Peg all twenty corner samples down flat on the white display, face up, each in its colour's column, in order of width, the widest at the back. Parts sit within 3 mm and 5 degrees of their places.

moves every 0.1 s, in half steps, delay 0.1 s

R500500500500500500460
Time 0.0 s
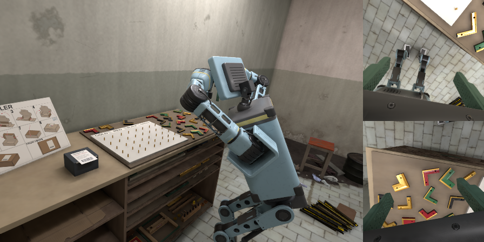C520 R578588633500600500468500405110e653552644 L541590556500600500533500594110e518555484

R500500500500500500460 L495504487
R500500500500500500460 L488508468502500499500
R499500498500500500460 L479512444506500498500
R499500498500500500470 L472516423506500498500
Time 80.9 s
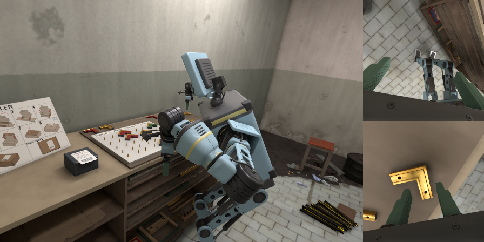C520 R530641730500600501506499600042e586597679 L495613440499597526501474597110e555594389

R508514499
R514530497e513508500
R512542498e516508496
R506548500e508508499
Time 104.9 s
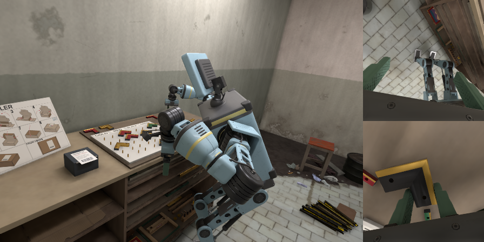C520 R493639674500600500599500516036e568597681 L495613440499597526501474597110e555595389

R465452438500466500500
R462478435500464500500
R462494435500462500500e443502491
R462498435500462500500e443500489
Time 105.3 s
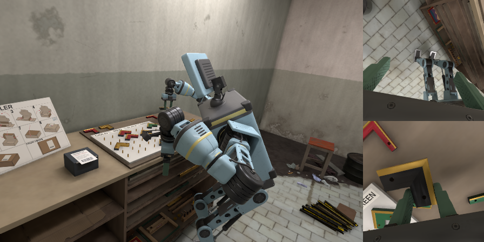C520 R485627662500600501592500540036e556599679 L495613440499597526501474597110e554595389

R462500435498462501500e446502486
R463502435498462501500
R463500435500462500500
R464500436500462500500
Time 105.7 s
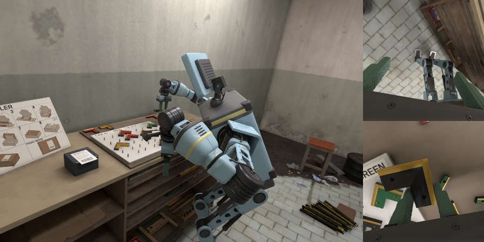C520 R477627648500600500577500564036e543600676 L495613440499597526501474597110e555595389

R462500435500462500500e444498476
R462500435500464500500e443488472
R463500435500464500500e447482470
R463500435498462501500e448482468
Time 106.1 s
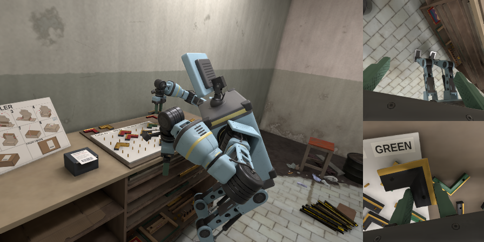C520 R469627634500600501556499583036e531599671 L495613440499597526501474597110e554595389

R462502435499462503500e452482468
R462508435500462500500e451480465
R463512435500462500500e452484462
R464516436500464500500
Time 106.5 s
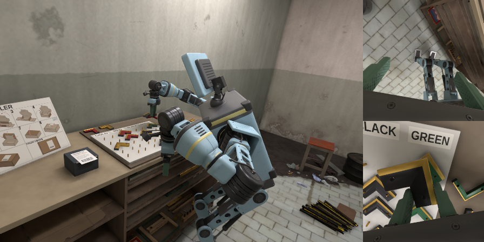C520 R461628619500600500529500596036e520595664 L495613440499597526501474597110e554595389

R465520438500464500500
R466518442499466503500
R473510455499474503500
R483504470500482500500
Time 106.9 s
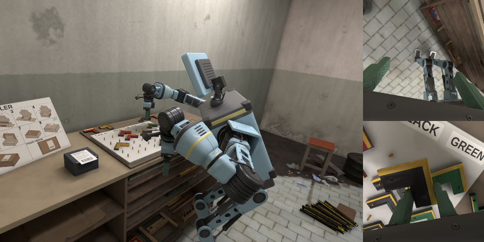C520 R453632606500600500503500600036e510595655 L495613440499597526501474597110e555595389

R491502486
hold
R500500500
hold
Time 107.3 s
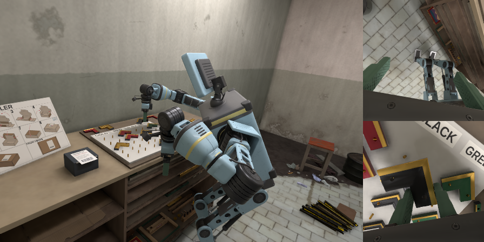C520 R450632602500600500495500600036e507595652 L495613440499597526501474597110e555595389

R498500501
R489508506499500504500
R480520509498500507500
R477534513499500509500
R479540512501500508500
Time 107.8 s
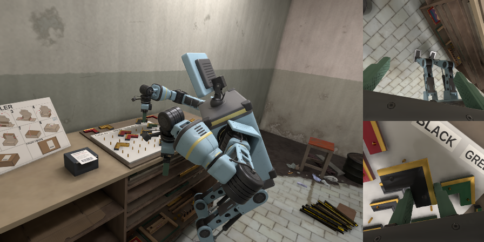C520 R448634603497600500495500600036e507596652 L495613440499597526501474597110e555595389

R486538507
R492530503
R498522501
R500514500
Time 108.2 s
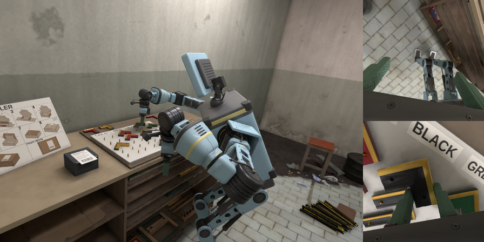C520 R445641605494600500495500600036e507600653 L495613440499597526501474597110e555595389

R502514499
R502516499
R500518500
R500520500
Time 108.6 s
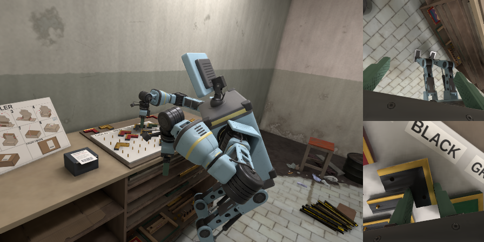C520 R445646605494600500495500600036e508601653 L495613440499597526501474597110e555595389

R500524500
R500528500
R501524502
R501514502502500499500
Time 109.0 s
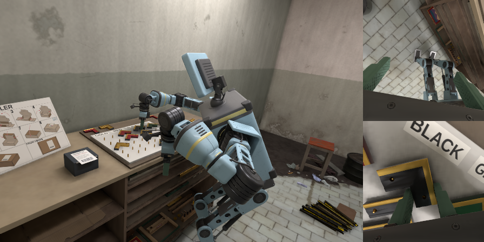C520 R445649605494600500495500600036e508603653 L495613440499597526501474597110e555595389

R501508502
hold
R500506500501500497510
R500506500501500497507
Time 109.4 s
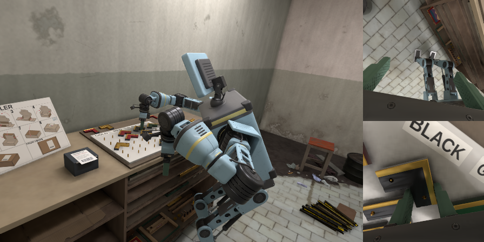C520 R445650605493600500495499600036e508603653 L495613440499597526501474597110e555595389

hold
hold
R501496502
R500472500
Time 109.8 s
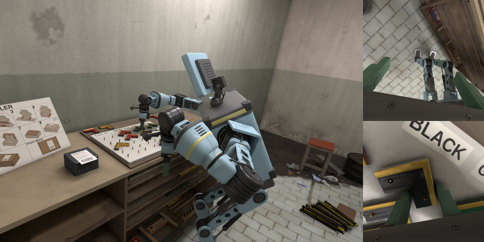C520 R445651605494600501495499600043e508603653 L495613440499597526501474597110e555595389

R497448499498500501500
R484458497498500494500
R473488497500500487500
R478516499503500490500
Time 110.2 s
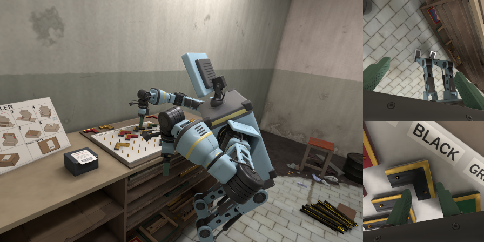C520 R443643604497600500495500600043e506600651 L496613440499597526501474597110e555595389

R492530501503500497500
R499536503504500501500
R501534502e497506499
R501532502
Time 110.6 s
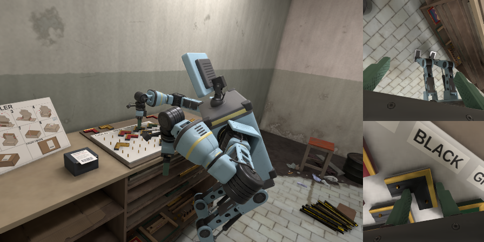C520 R441647604499600501494498600042e504602648 L496613440498597526501474597110e555595389

hold
hold
hold
R501500504
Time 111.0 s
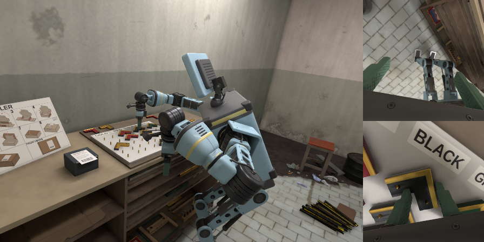C520 R441647604499600500494500600042e504601648 L496613440499597526501474597110e554595389

R503472509506502498500
R509452537504512499500
R518450568503522501489
R524468589501528502500
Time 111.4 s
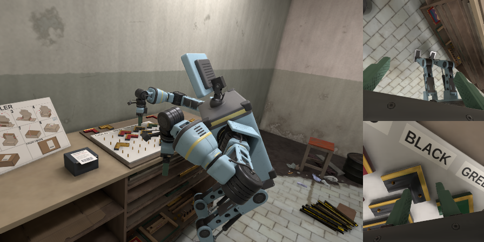C520 R441642608500600502498498600043e505599650 L495613440499597526501474597110e554595389

R525482599500530500500
R526494601497532499500
R527498599498532501500
R527500599500532500500
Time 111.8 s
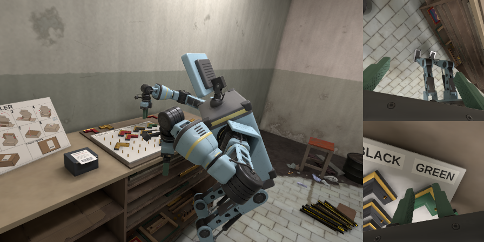C520 R448637631500600501523499597032e515598660 L495613440499597526501474597110e554595389

R525500599500532500500
R526504601500532500500e550496533
R526506601500530500500
R525510599500530500500
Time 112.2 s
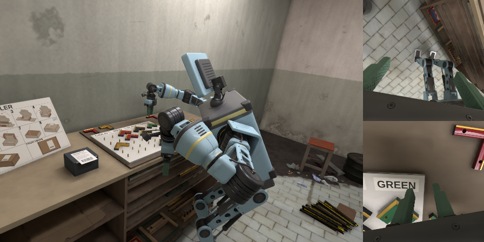C520 R454638653500600501546499589032e526598668 L495613440499597526501474597110e555595389

R524516596500532500500
R523514594500530500500
R523512585500528500500
R518508568500522500500
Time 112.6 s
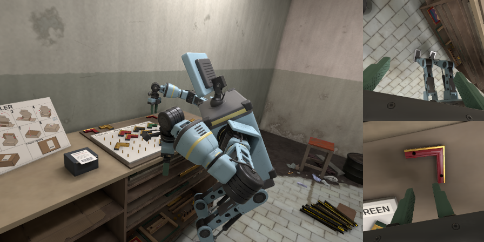C520 R459640671500600501563499578032e534599673 L495613440499597526501474597110e555595389

R513504546500514500500
R506500523500506500500
R502500506500502500500
hold
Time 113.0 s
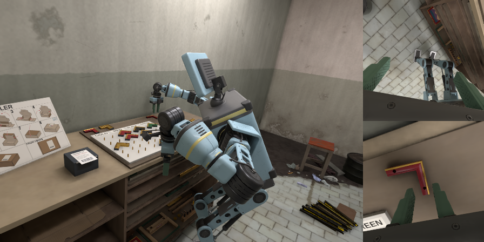C520 R462641682500600500572500570032e537599674 L495613440499597526501474597110e555595389

hold
R500516500
R500534500
R499546498
R499548498
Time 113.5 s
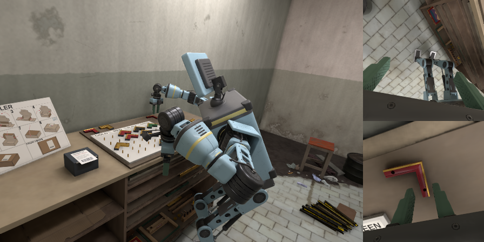C520 R462645682500600500572500570032e538600674 L495613440499597526501474597110e555595389

R500540500
R500528500
R500514500
hold
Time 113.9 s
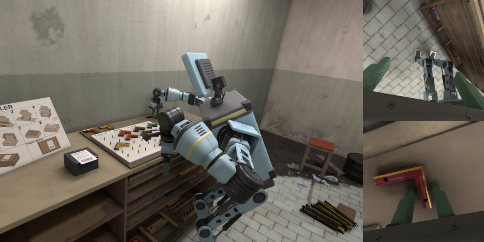C520 R462653681500600500571500570032e538602674 L495613440499597526501474597110e555595389

hold
R501500502500500500468
hold
R500500500
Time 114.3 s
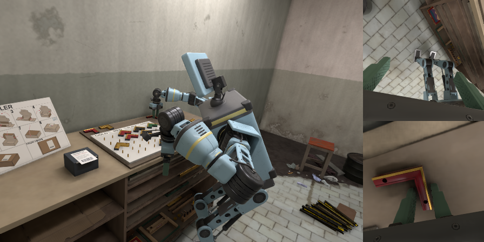C520 R462654682500600500571500570019e538602674 L495613440499597526501474597110e555595389

hold
R500496500
R500476500
R500452494
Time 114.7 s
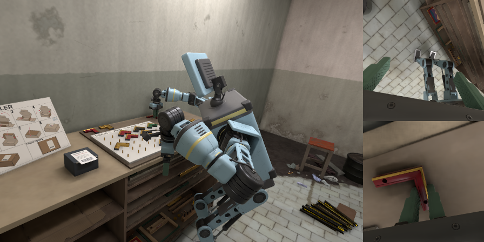C520 R462654682500600500571500570015e538602674 L495613440499597526501474597110e555595389

R502434470500496500500
R503430444500490500500
R505444420500486500500e496480499
R507462402500482500500
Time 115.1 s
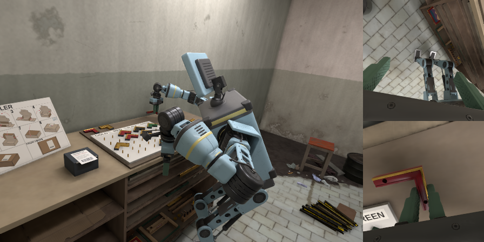C520 R462639673500600500568500573015e538600674 L495613440499597526501474597110e555595389

R509482395500482500500
R508494393499482498500
R507500391499480498500
R506502389497480499500
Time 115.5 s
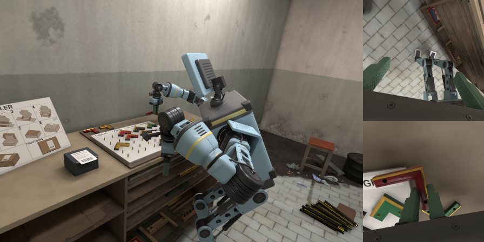C520 R464636650500600501558499582015e536598673 L495613440499597526501474597110e555595389

R507502391498480501500
R508500393500482500500e463492480
R507500391500482500500
R507500391500480500500
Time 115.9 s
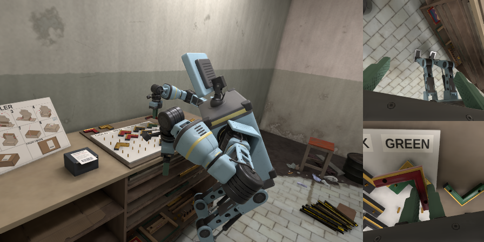C520 R465636630500600501547499588015e529598670 L495613440499597526501474597110e555595389

R508502393497480499500
R507500391497480499500
R507500391500482500500
R507500391500482500500e442492447
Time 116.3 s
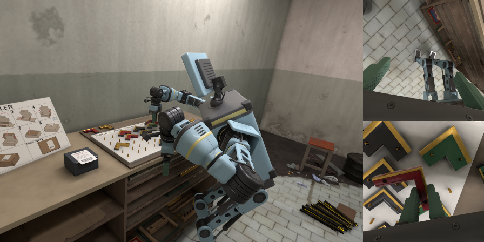C520 R466636606500600500533500594015e517597662 L495613440499597526501474597110e555595389

R507500391500480500500e441490438
R507500391500480500500e444490435
R508502393498482501500
R507506391498482501500
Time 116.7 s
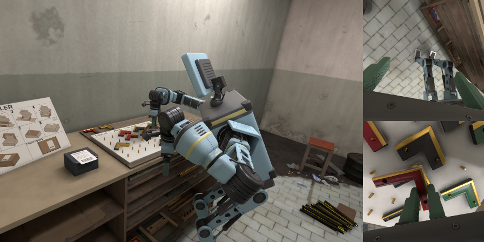C520 R468636579500600500517500598015e504596649 L495613440499597526501474597110e555595389

R506514394500482500500
R506518394500480500500
R507520397500482500500
R506516406498484501500
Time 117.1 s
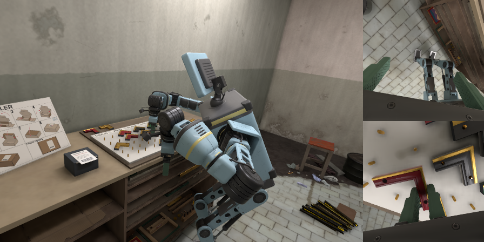C520 R469639559500600501505499600015e494596631 L495613440499597526501474597110e555595389

R506510428498486501500
R505506449500490500500
R502502476
R499500492
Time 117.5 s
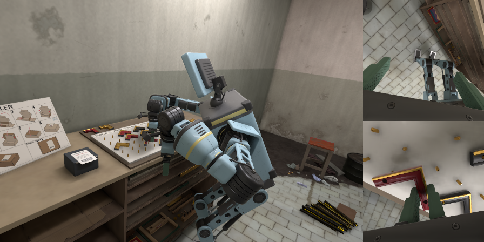C520 R471641542500600500494500600015e489597617 L495613440499597526501474597110e555595389

R500500500498500501500
hold
hold
R500512500
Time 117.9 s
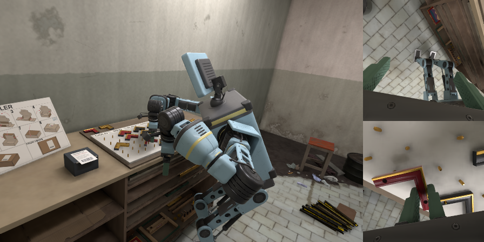C520 R471641542500600500494500600015e489597616 L495613440499597526501474597110e555595389

R501524502
R501526502
R500520500
R500518500
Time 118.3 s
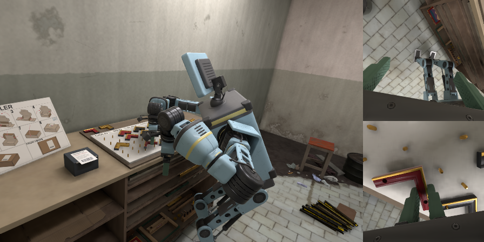C520 R471646542500600500494500600015e489599616 L495613440499597526501474597110e555595389

R500520500502500499500
R501524502
R500528500502500499510
R500522500502500499508
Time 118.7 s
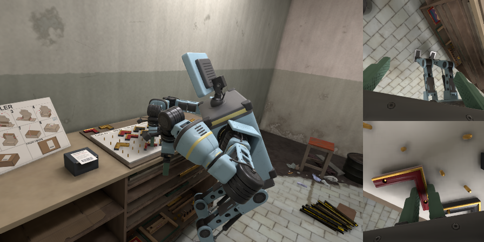C520 R471649542500600500494500600015e489601616 L495613440499597526501474597110e555595389

hold
hold
R501498502
R501472502500500500500
R494446496498500501500
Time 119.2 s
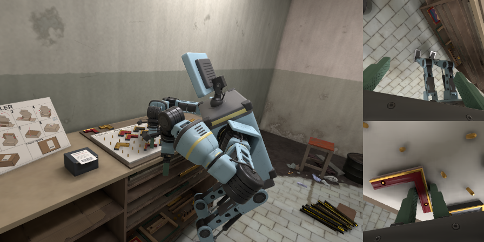C520 R471651542501600501494499600023e489602616 L495613440499597526501474597110e555595389

R477458477
R462488461
R470516470
R488530490
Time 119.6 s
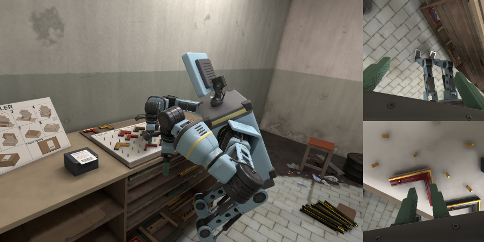C520 R467643537500600500494500600023e488598611 L495613440499597526501474597110e555595389

R501536502
R503534503503500501500
R501530502e499506498
hold
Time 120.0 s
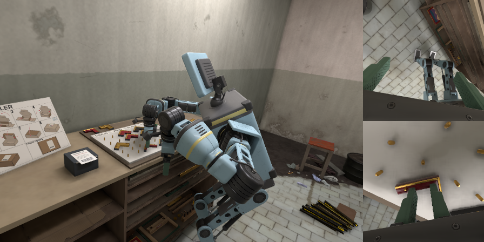C520 R465647536499600500494500600023e487600609 L496613440498597526501474597110e555595389

hold
hold
R501500504
R504470511503498497500
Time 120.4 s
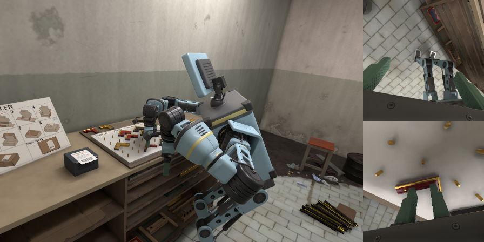C520 R465647536499600500494500600023e487600609 L496613440499597526501474597110e555595389

R516448537501492497500
R529446568500488500514
R537464591500484500500
R538480599500482500500
